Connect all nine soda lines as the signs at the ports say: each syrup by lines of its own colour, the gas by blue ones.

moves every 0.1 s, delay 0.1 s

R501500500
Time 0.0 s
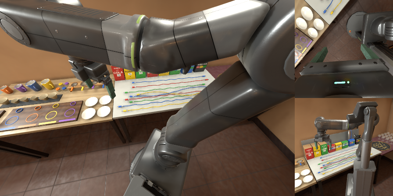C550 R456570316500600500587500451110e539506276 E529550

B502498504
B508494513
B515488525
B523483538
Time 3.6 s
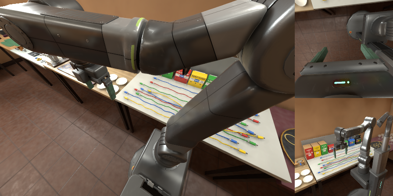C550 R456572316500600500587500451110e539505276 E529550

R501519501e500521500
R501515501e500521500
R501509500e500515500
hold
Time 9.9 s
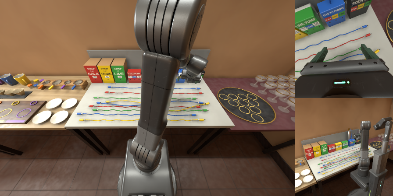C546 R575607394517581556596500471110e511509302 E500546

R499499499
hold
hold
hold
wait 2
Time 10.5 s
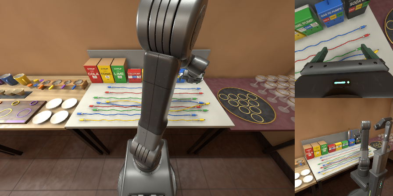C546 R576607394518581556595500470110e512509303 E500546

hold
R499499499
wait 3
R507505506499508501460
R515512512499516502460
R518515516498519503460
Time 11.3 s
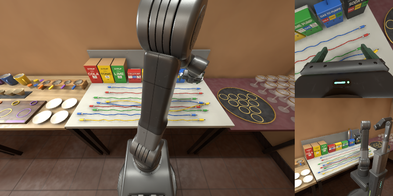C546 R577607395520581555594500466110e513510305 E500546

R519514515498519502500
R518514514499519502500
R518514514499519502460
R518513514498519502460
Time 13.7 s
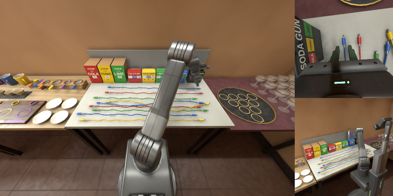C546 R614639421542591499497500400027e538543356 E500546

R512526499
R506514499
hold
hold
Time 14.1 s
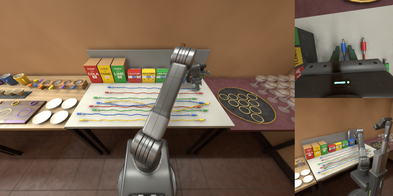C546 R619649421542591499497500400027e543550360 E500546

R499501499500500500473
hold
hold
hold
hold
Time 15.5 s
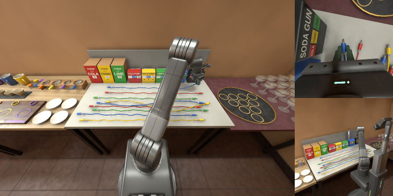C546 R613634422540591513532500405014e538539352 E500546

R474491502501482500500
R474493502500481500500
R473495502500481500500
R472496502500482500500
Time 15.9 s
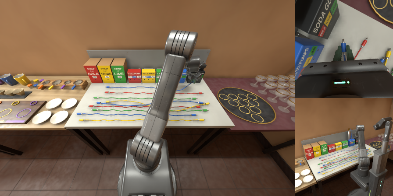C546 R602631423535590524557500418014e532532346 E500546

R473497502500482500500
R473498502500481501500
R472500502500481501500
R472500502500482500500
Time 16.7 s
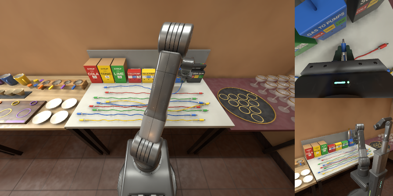C546 R579631426517590539592500461014e525526340 E500546

R475506503500482500500
R478508506500482500500
R483509509500484501500
R490509510500487501500
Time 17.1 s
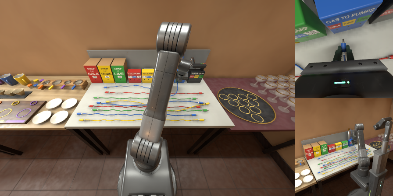C546 R569635428506590542599500487014e523526341 E500546

R496508511501491500500
R498508511501494500500
R499506509
R499503505500499500500
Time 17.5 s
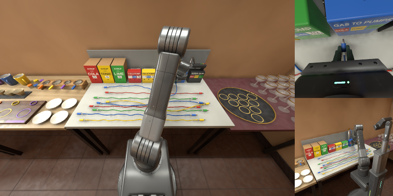C546 R567639433500590543600500499014e525529345 E500546

hold
hold
hold
hold
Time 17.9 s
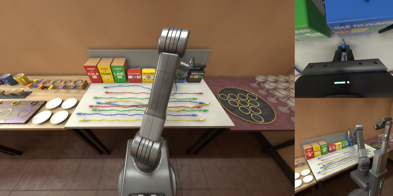C546 R567639434500590543600500500014e526530347 E500546

R500499504500499499500
R500499508
R499499511
R499499511
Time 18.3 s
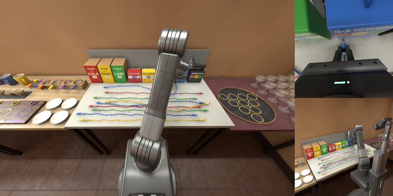C546 R567639437500590543600500501014e526531348 E500546

R500500510501499500500
R500501511502500500500
R500501512502500500500
R500501514503500499500
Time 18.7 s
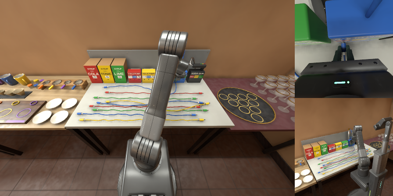C546 R567639441499590543600500501014e526533351 E500546

R500502515
R500502514
R500502515504500500500
R500502513504500500500
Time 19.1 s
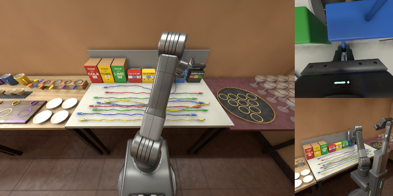C546 R567639443499590543600500502014e526534353 E500546

R500500506502500499500
R500498499500500499500
R499498498
R499498498500500500500
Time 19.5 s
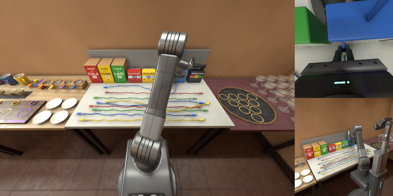C546 R567639441500591542600499502014e526534351 E500546

hold
hold
R499498499501500500513
hold
hold
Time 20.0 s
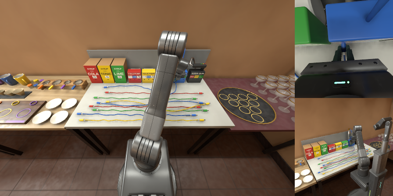C546 R567639441500591542600499501014e526534351 E500546

hold
hold
hold
R499497498
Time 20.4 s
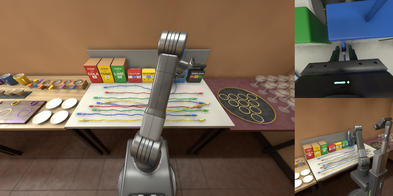C546 R567639441500590543600500501027e526533351 E500546

R497483488500497500500
R492469479500494500500
R476469479500489500500
R458480486499486500500
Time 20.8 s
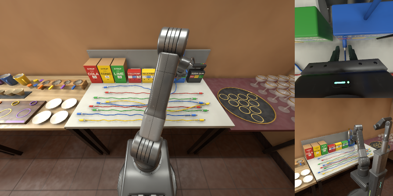C546 R566632436498590543600499506027e524529345 E500546

R448489492499485500500
R445494495500484500500
R444496496500484500500
R444496496500484500500
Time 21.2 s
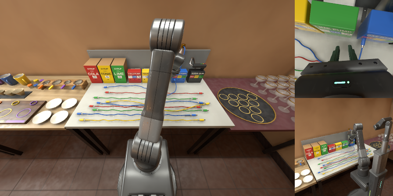C546 R546627432489591541596499528027e516523339 E500546

R445496497500484500500
R445497497500485501500
R445497497500485501500
R445497496500484500500
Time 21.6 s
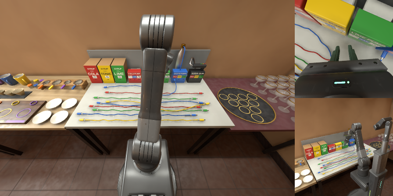C546 R522625431480591537587499549027e508521336 E500546

R445498496500484500500
R445499496500485500500
R446500496500485500500
R446500496500484501500
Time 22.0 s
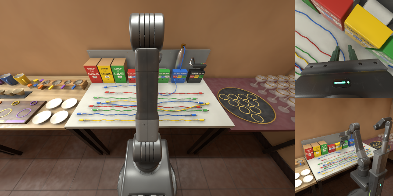C546 R498625430472591531573499568027e500520335 E500546

R446501496500484501500
R446502496500485500500
R446502496500485500500
R446503496500485501500
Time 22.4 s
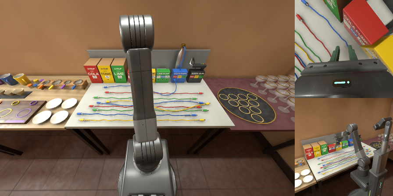C546 R474626429466591524555499583027e492521337 E500546

R447504497500484501500
R447505496500484500500
R447505496500485500500
R447505496500485501500
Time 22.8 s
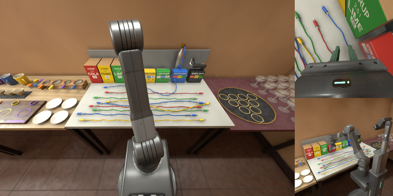C546 R450628428461591515534499594027e483525340 E500546

R448506497500485501500
R448506496500485500500
R447505496500485500500
R448505496500485501500
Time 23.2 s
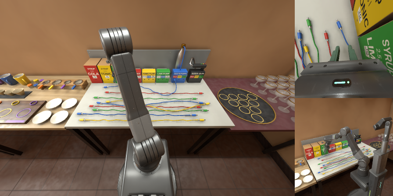C546 R427631427459591505512500599027e472531345 E500546

R454505496500486501500
R462504497500489501500
R478502498500493500500
R493500499
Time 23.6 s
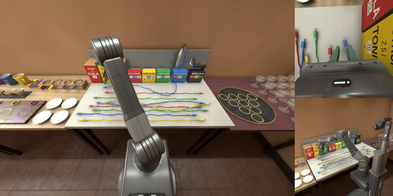C546 R407633425459591496492500600027e462538349 E500546

R501498499500500501500
hold
R501499499
hold
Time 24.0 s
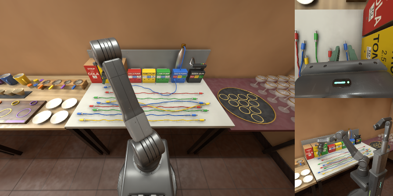C546 R405633425458591495489500599027e461539350 E500546

hold
R502499499
R503499499
hold
hold
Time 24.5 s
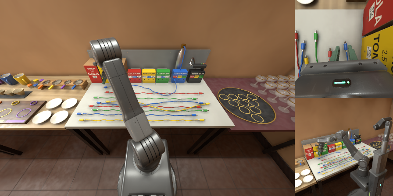C546 R405633425458591495489500599027e461539350 E500546

hold
R501516502500501500500
R500533505
R500537504500501500500
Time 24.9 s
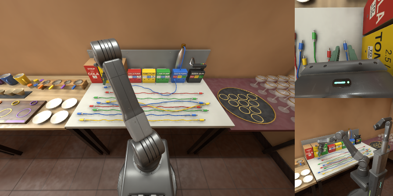C546 R405638426458591496490500600027e460540351 E500546

R500528501
R501514499
R501503499
R501499499
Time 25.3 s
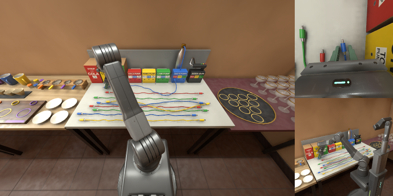C546 R405649427458591496491500600027e458546355 E500546

hold
R500499499500500500473
hold
R501499499
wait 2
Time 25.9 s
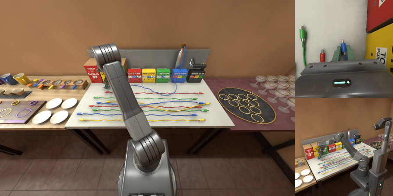C546 R405649427458591496491500600015e458546355 E500546

hold
R501497499500501501500
R503485496501506501500
R505471493501511500500
R509466491500515500500
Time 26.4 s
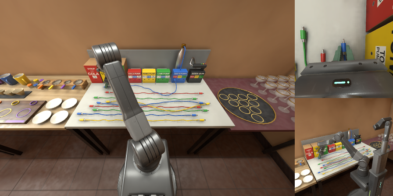C546 R405647426458591498495500600014e459544353 E500546

R513471492500518500500
R521477495500519500500
R527483497500519500500
R532489499500519500500
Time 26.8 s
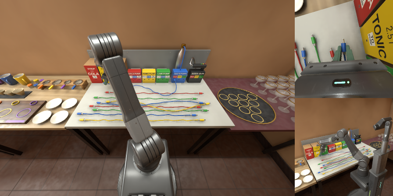C546 R411634424458591509520500598014e465533344 E500546

R533493500500519500500
R533495500501519500500
R533495500501519500500
R533495500500519500500
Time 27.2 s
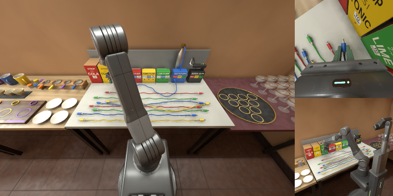C546 R424631424462590521547500588014e471526338 E500546

R534497500500520500500
R534499500500520500500
R533499500500519500500
R534500501500519500500
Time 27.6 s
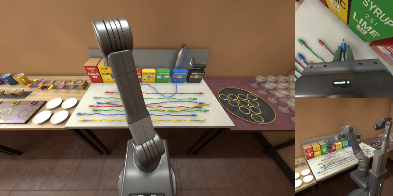C546 R439630424470590531571500570014e476522333 E500546

R533501501501519499500
R533502501501519499500
R533504501500519500500
R533505501500519500500
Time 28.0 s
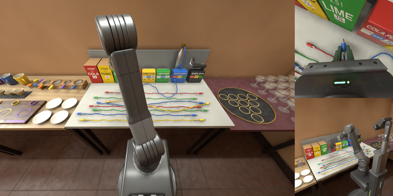C546 R453630425480590539588499547014e480520331 E500546

R533505501501519500500
R531505503501519500500
R528507506500518500500
R520509510500515500500
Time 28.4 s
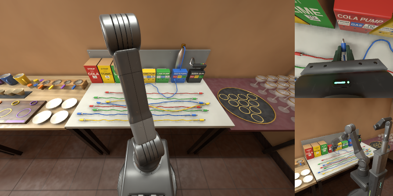C546 R467633426491590543598500521014e482520332 E500546

R511510512500512500500
R504509513500508500500
R501509512501505500500
R501505508
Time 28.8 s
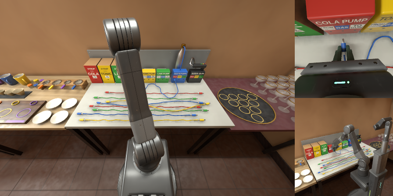C546 R472637431499590544600500502014e482523338 E500546

hold
R501499500
hold
hold
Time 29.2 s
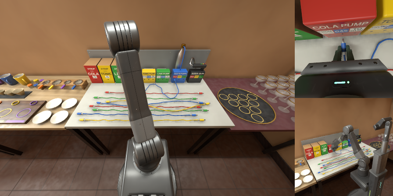C546 R473639434500590544600500500014e481525340 E500546

R500499499
R500499500499500500500
R500499504498501500500
R499500508496501500500
R499500510
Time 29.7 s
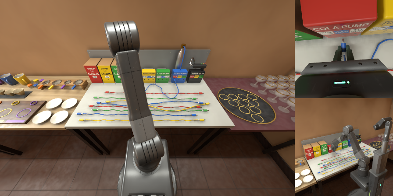C546 R472639434500590543600500500014e481525341 E500546

R500500511
R500500511502499500500
R500500510
R500501511502500500500
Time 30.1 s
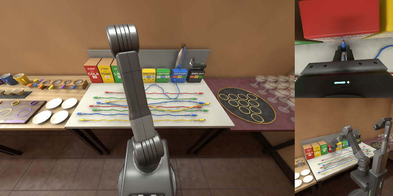C546 R472639439500591541600500500014e480528344 E500546

R500501512
R500502514503500501500
R500502513
R500502513504500500500
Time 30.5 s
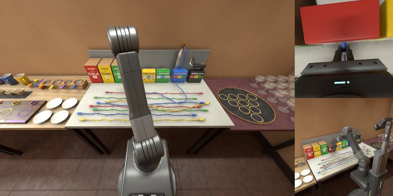C546 R472640442500591541600500500013e480529347 E500546

R500502511503500500500
R500500504501500500500
R500498496499500500500
R500498495499500500500
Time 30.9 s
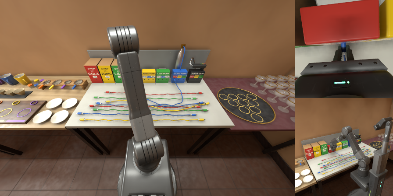C546 R472639442500591541600500500013e480529346 E500546

hold
hold
R501498496500500500513
hold
hold
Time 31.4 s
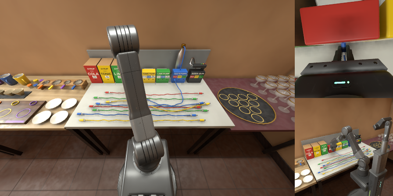C546 R472639441500591541600500500013e480528345 E500546

hold
R500496496
R502483488499503500500
R507469478500507500500
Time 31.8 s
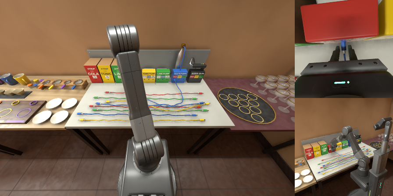C546 R472639440500591541600500500026e481528344 E500546

R524470476501512500500
R542480480500516500500
R552490486499517500500
R555494488500517499500
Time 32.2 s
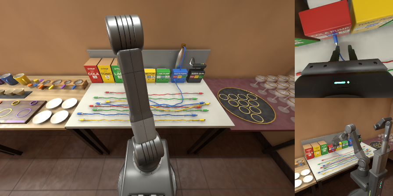C546 R482628431507591540599500483026e486520334 E500546

R556495489500518499500
R556496489500518500500
R555497489500517500500
R555497488500517499500
